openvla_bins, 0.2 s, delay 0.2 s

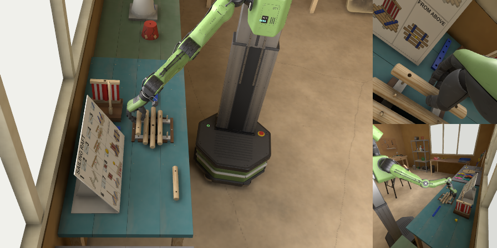R -227 -24 1941, 9 64 76, -99 11 2, 19, tips 15 29 124, 23 63 125, 6 62 125, -10 43 56. Base. Camera 1482, 8 -69 -72

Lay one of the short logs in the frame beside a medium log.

127 131 132 126 128 128 10 128 128 128 128 128 128 128 128 128 128 128 128 128 128 128
